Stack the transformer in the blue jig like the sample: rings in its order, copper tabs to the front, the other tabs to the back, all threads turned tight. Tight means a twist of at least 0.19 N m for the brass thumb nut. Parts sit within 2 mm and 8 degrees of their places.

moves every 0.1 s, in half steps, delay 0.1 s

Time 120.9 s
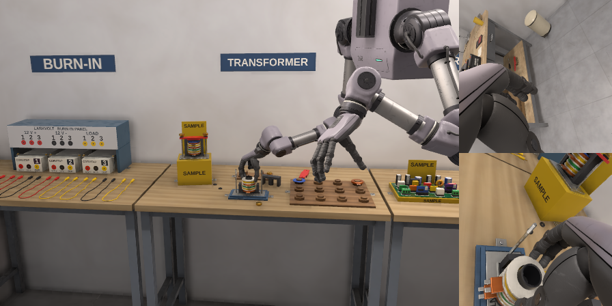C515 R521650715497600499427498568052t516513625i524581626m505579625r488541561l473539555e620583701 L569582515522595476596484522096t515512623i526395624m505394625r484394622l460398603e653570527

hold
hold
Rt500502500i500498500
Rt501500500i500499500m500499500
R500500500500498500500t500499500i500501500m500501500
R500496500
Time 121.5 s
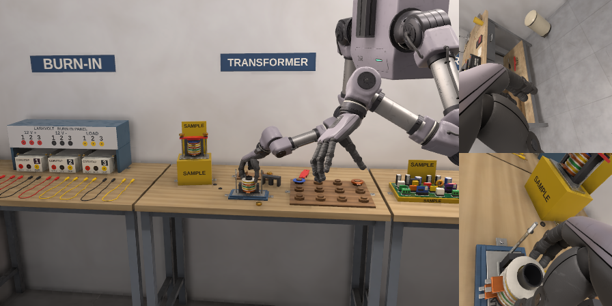C515 R521651715497600499427499568053t516512625i524581626m505579625r488541561l473539555e620583701 L569582515522595476596484522096t515512623i526395624m505394625r484394622l460398603e653570527

R500476500t500499500i500502500m500502500
R500454500t500499500m500502500
R500430500t500495500i500505500m500506500r500500501l500500501
R501420502t500492500i501508500m500510500r500499503l500499502
R507444503m500509500r500499504l500499503
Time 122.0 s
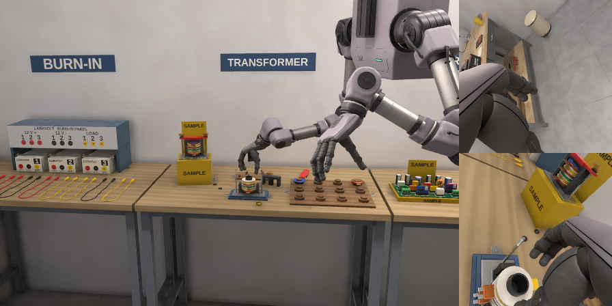C515 R521641715497600499426498568058t516510625i524584626m505582625r488541561l473539555e622583703 L569582515522595476596484522096t515512623i526395624m505394625r484394622l460398603e653570527

R519478504l500499503
R549494513r500500502
R582502523
R605522529r500500501
R616544531
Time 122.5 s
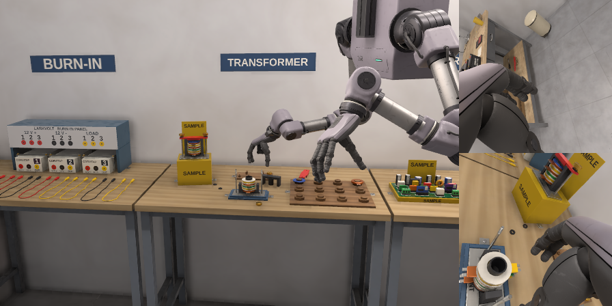C515 R534634719497600499426498568073t515503625i524591626m505591625r489540565l473537559e633579710 L569582515522595476596484522096t515512623i526395624m505394625r484394622l460398603e653570527

R621570531
R610586529
R583574520
R552552514
R523526506
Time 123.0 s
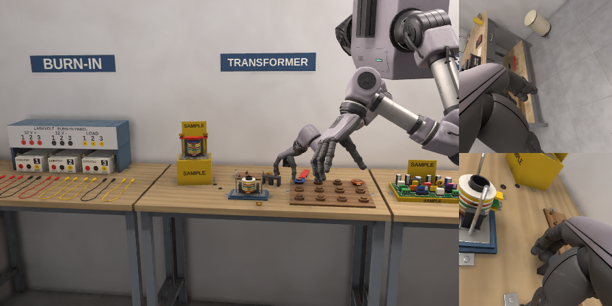C515 R562652726497600499426498567073t515503625i524591626m505591625r489540566l473537559e654569716 L569582515522595476596484522096t515512623i526395624m505394625r484394622l460398603e653570527

hold
R500500500
hold
B499500499
B497501491
B493502475
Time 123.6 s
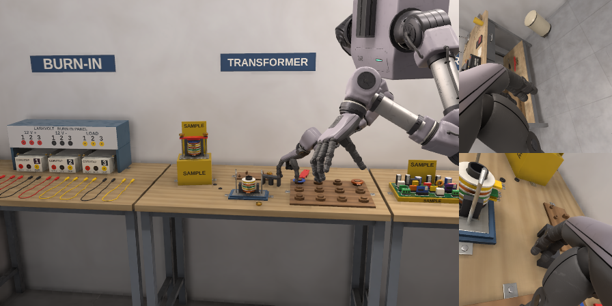C515 R564655727497600499426499568073t515503625i524591626m505591625r489540566l473537559e655568716 L569582515522595476596484522096t515512623i526395624m505394625r484394622l460398603e653570527

B487503458
B483504446
B481504439
B480505435
B481505438
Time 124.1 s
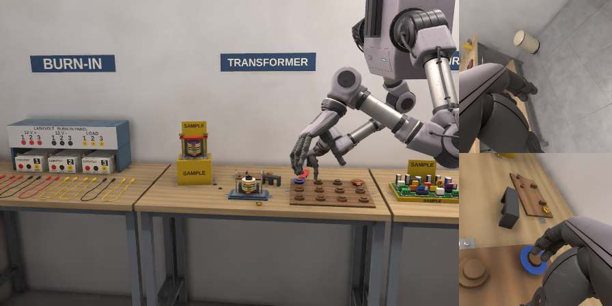C515 R588655737497600499438499579073t515503625i524591626m505591625r489540566l473537559e676568711 L558582527518595473598484506096t515512623i526395624m505394625r484394622l460398603e643570525

B484504447
B488503459
B493501476
hold
hold
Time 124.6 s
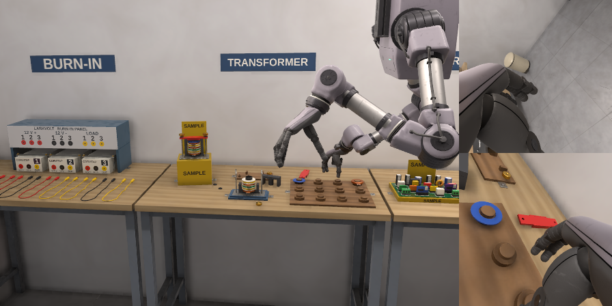C515 R616655743497600500453499588073t515503625i524591626m505591625r489540566l473537559e698568703 L549582542512595470598483489096t515512623i526395624m505394625r484394622l460398603e632570525

hold
hold
hold
hold
R519494500
R544490498
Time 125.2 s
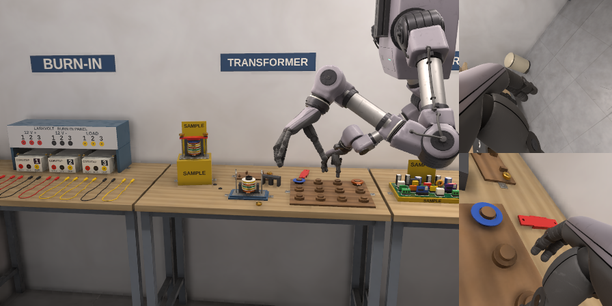C515 R615654743497600500453499588073t515503625i524591626m505591625r489540566l473537559e698568703 L549582542512595470598484489096t515512623i526395624m505394625r484394622l460398603e632570525

R580492495501500497500
R603498492499500496500
R606504490
R593510492499502498500
R557522496
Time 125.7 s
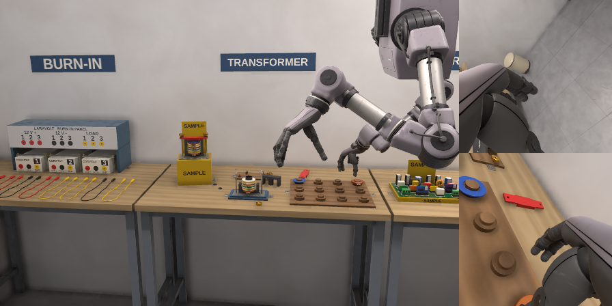C515 R637653742499600500453499588073t515503625i524591626m505591625r489540566l473537559e712555705 L549582542512595470598484489096t515512623i526395624m505394625r484394622l460398603e632570525

R525530498499500498500
R506522498
hold
hold
hold
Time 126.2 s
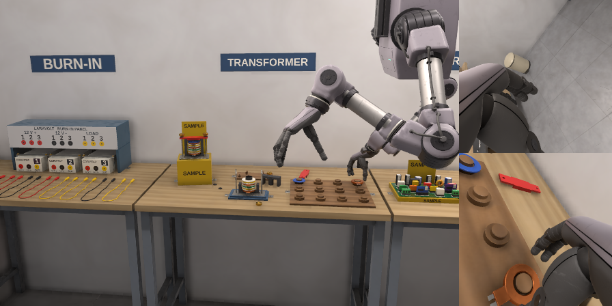C515 R645658741500600499454500589073t515503625i524591626m505591625r489540566l473537559e713554704 L549582542512595470598484489096t515512623i526395624m505394625r484394622l460398603e632570525

hold
hold
hold
R498500501
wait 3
R500518500t500501500i500498500m500497500
R500534500503500501500t500505500i500495500m500493500
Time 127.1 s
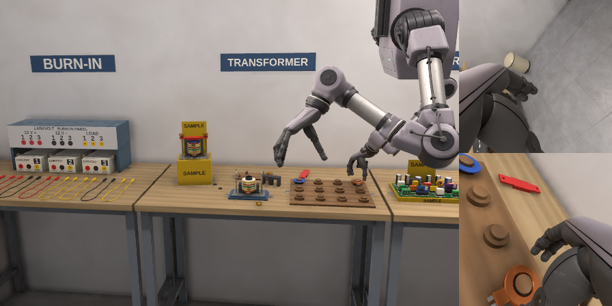C515 R645658741500600500454500589073t515503625i524591626m505591625r489540566l473537559e713554704 L549582542512595470598484489096t515512623i526395624m505394625r484394622l460398603e632570525

R499528498t500508500i499492500m500490500
R502512499500502500500t499510500i499490500m500489500
R503504501t499509500i499489500m500495500
Rt500508500i500496500m500495500
Rt500498500m500499500
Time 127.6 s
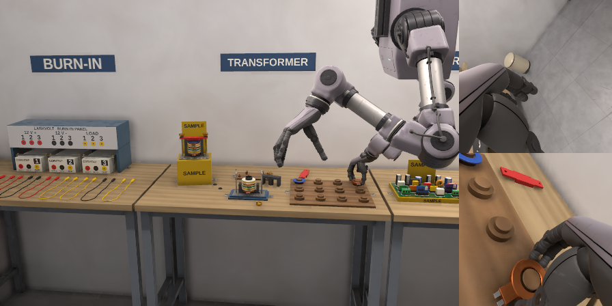C515 R645664741500600501454499589053t515512625i524581626m505579625r489540566l473537559e710558703 L549582542512595470598484489096t515512623i526395624m505394625r484394622l460398603e632570525

Rt501502499i500498499m500497499
Rt501507499i500495499m500496499r500500497l500500498
Rt501511499i500494499m500495499
Rr500500497l500500497
Rt500512499i499493500m500494499r500500497
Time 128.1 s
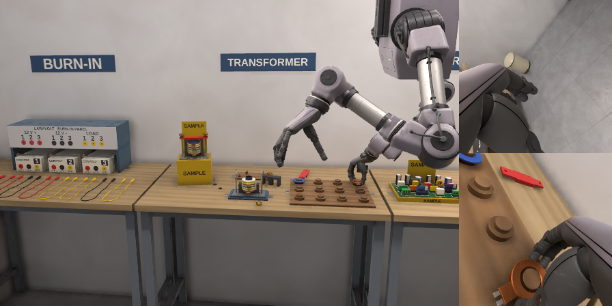C515 R645664741500600500454500589049t515513624i523578625m505577625r489540563l473537557e710558703 L549582542512595470598484489096t515512623i526395624m505394625r484394622l460398603e632570525

Rl500500498
R500496500m500494499r500500497l500500498
R500476500r500501497l500500498
R497452499
R482424498r500501498l500501498
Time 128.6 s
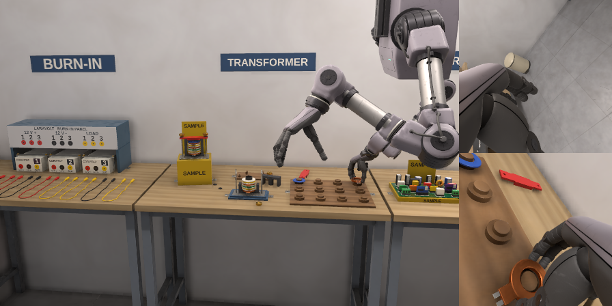C515 R645660741500600500455500589049t514513625i523577626m505577625r488541559l473537554e711556703 L549582542512595470598484489096t515512623i526395624m505394625r484394622l460398603e632570525

R458400491
R425396484r500501498l500501498
R395404478
R377434473
R377468473t502512499r500501499l500501499
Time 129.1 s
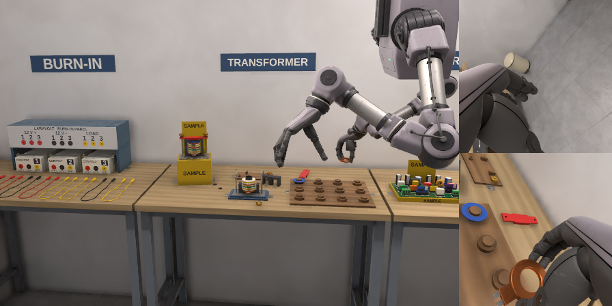C515 R629637738500600500454500589049t514513625i523577626m505577625r488542556l473539552e714553705 L549582542512595470598484489096t515512623i526395624m505394625r484394622l460398603e632570525

R374488472
R375496474
R376500476
R374500475
R374498475
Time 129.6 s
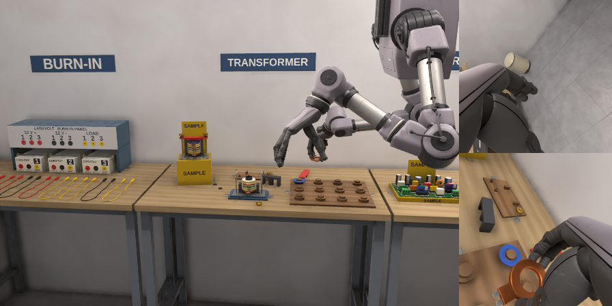C515 R592633730500600500455500589049t515513625i523577626m505576625r488543555l472540551e686577688 L549582542512595470598484489096t515512623i526395624m505394625r484394622l460398603e632570525

R377498473
R377500473
R375500474
R375498474
R375498474
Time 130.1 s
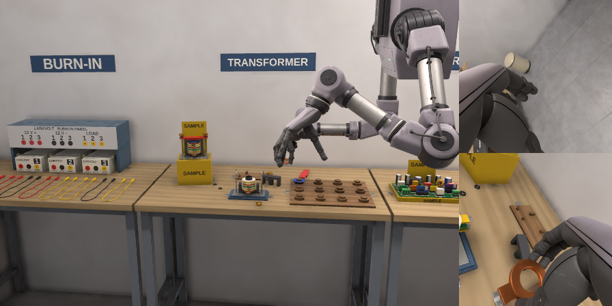C515 R558633722500600500455500589049t515513625i523577626m505576625r488543555l472540551e651585678 L549582542512595470598484489096t515512623i526395624m505394625r484394622l460398603e632570525

R378500475
R378498475t500513499l500501500
R392498478
R407506482
R443530490
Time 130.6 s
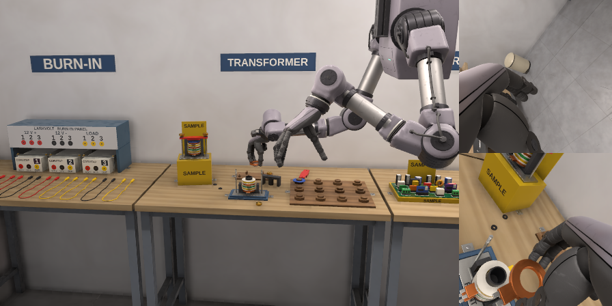C515 R525632716500600501455500589049t515513625i523577626m505576625r488543555l472540551e619579676 L549582542512595470598484489096t515512623i526395624m505394625r484394622l460398603e632570525

R474552493
R496556498
R501546502
R503526501
R503508501
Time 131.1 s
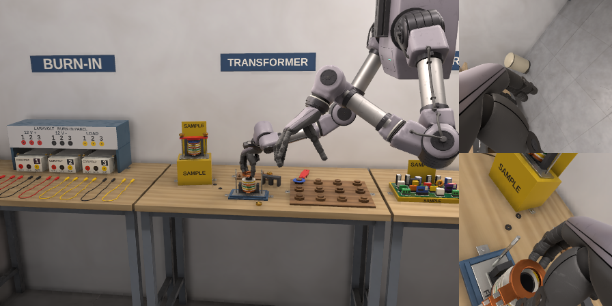C515 R520644714500600500455500589049t514513625i523577626m505576625r488543555l472540551e609575678 L549582542512595470598484489096t515512623i526395624m505394625r484394622l460398603e632570525

hold
hold
R499500503499500503500
hold
R501502502498500504500
R501504502499500506500
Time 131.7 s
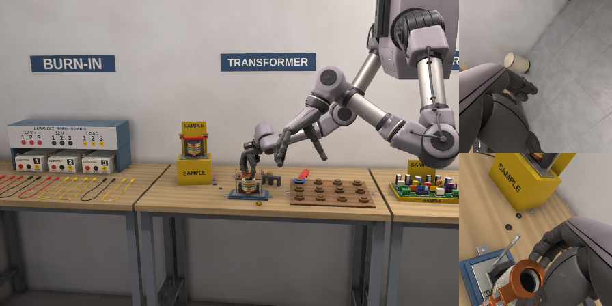C515 R520645715499600500455499589049t514513625i523577626m505576625r488543555l472540551e609575678 L549582542512595470598484489096t515512623i526395624m505394625r484394622l460398603e632570525

R501508502
R500510500
R498512501
R500514500
R500510500
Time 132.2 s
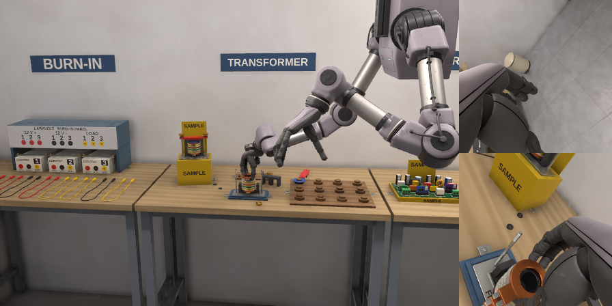C515 R520647715496600500455499589049t514513625i523577626m505576625r488543555l472540551e610575679 L549582542512595470598484489096t515512623i526395624m505394625r484394622l460398603e632570525

hold
hold
hold
Rt501506499i500497499m500497499
R500498500500498500500t499500500i500499500m500499500
